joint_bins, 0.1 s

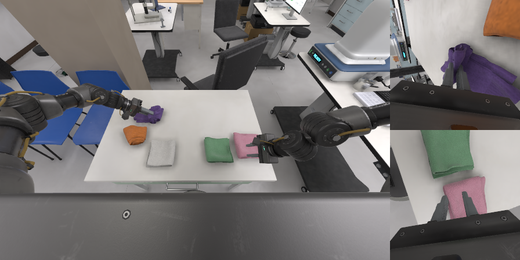R joints 101 53 -143 143 -26 -40 58, 358 -251 883, 31 31 -90, 94 0 33, 34. L joints 74 44 -102 69 -32 35 -52, 609 259 841, 12 -74 -67, 1 67 -74, 8. Torso joints 754. Base. Camera 120 0 1436, 53 0 -85, 0 -100 0

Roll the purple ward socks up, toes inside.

128 128 128 128 128 128 128 78 127 128 131 128 130 131 128 11 128 128 128 128
